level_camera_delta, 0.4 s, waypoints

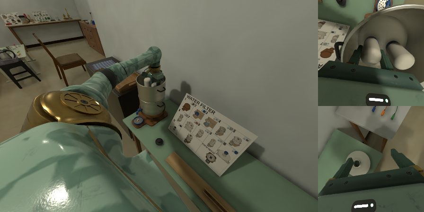R 546 482 -302, 60 80 -8, -12 0 -99, 110. L -24 440 620, 1 100 0, -62 1 79, 49. Base. Head 52 44. Camera 730, 0 70 71, 100 0 0

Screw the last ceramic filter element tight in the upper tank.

R500499502500500500500 L500506502502603500490 B500500500
